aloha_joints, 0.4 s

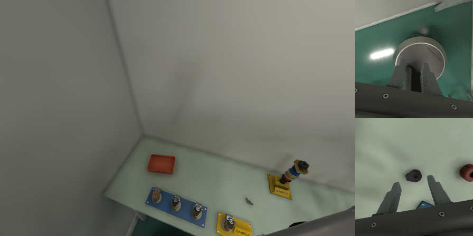R joints 68 94 -140 65 -21 25 -24, 101 -806 50, 0 0 -100, -98 -19 0, 52. L joints -32 17 -18 135 22 -100 -147, 190 260 18, 0 0 -100, 50 -87 0, 30. Torso joints 826. Base. Camera 132 -18 748, 73 -15 -67, -21 -98 0
[-0.563, 0.295, -0.319, 2.357, 0.385, -1.746, -2.570, 0.27, 1.195, 1.646, -2.442, 1.135, -0.358, 0.442, -0.413, 0.47, 0.826, 0.000, 0.000, 0.000]

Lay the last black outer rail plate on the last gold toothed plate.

[-0.560, 0.295, -0.320, 2.356, 0.383, -1.748, -2.568, 0.27, 1.141, 1.573, -2.554, 1.099, -0.177, 0.466, -0.283, 0.47, 0.826, 0.000, 0.000, 0.000]
